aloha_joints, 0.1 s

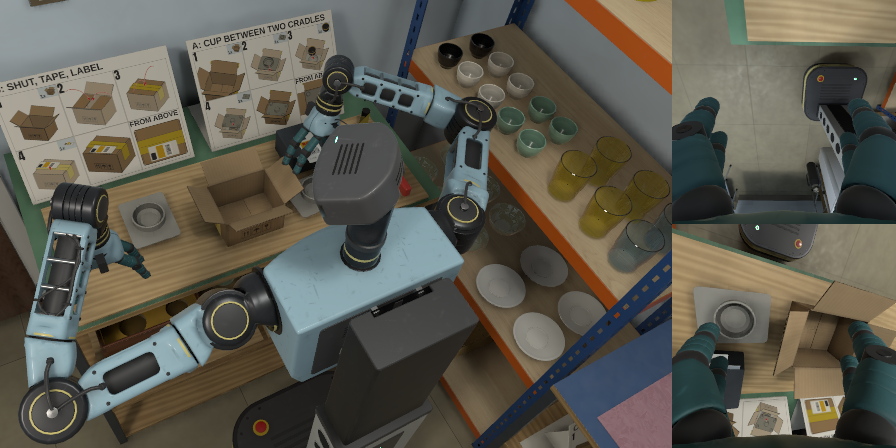R joints 92 47 -83 101 -72 90 130, 451 -134 211, -13 27 -95, -24 93 29, 112, tips 19 -66 131, 19 66 131, -19 66 131, -19 -66 131. L joints -56 78 85 132 105 -115 124, 289 382 265, 0 0 -100, 0 -100 0, 112, tips 19 66 131, 19 -66 131, -19 -66 131, -19 66 131. Torso joints 680. Base. Camera -367 389 1278, 47 -37 -80, -47 -87 12
[-0.978, 1.357, 1.484, 2.312, 1.830, -2.013, 2.162, 1.00, 0.019, 0.066, 0.131, 0.019, -0.066, 0.131, -0.019, -0.066, 0.131, -0.019, 0.066, 0.131, 1.599, 0.827, -1.444, 1.757, -1.257, 1.568, 2.264, 1.00, 0.019, -0.066, 0.131, 0.019, 0.066, 0.131, -0.019, 0.066, 0.131, -0.019, -0.066, 0.131, 0.680, 0.000, 0.000, 0.000]

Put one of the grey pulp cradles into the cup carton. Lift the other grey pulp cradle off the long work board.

[-0.977, 1.358, 1.486, 2.310, 1.832, -2.015, 2.162, 1.00, 0.019, 0.066, 0.131, 0.019, -0.066, 0.131, -0.019, -0.066, 0.131, -0.019, 0.066, 0.131, 1.636, 0.808, -1.467, 1.744, -1.446, 1.683, 2.464, 1.00, 0.019, -0.066, 0.131, 0.019, 0.066, 0.131, -0.019, 0.066, 0.131, -0.019, -0.066, 0.131, 0.680, 0.000, 0.000, 0.000]
